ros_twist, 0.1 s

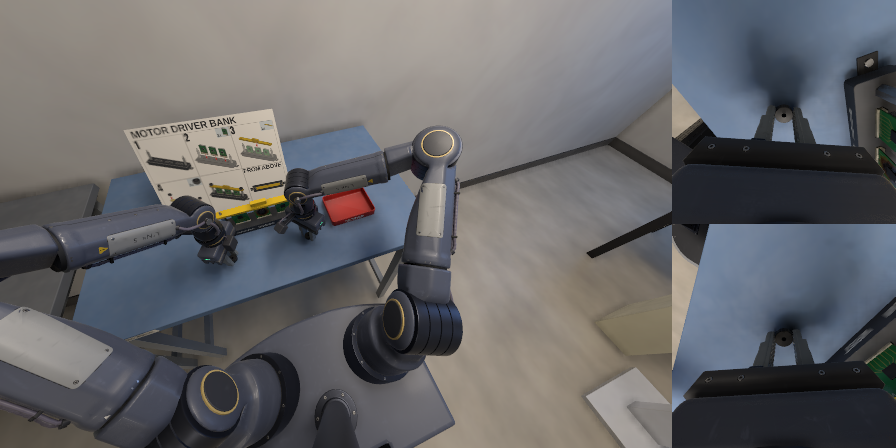R 427 -73 18, -1 0 -100, 79 61 -1, 25. L 428 172 19, 0 0 -100, 90 -44 0, 25. Base. Camera 40 -24 646, 52 -19 -83, -35 -94 0

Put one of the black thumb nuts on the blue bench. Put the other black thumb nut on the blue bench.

right_twist: {linear: {x: 0.000, y: 0.000, z: 0.000}, angular: {x: 0.00, y: 0.00, z: 0.00}}
right_gripper: {position: 0.050}
left_twist: {linear: {x: -0.003, y: -0.005, z: 0.002}, angular: {x: 0.00, y: 0.00, z: 0.00}}
left_gripper: {position: 0.065}
cmd_vel: {linear: {x: 0.000, y: 0.000}, angular: {z: 0.00}}
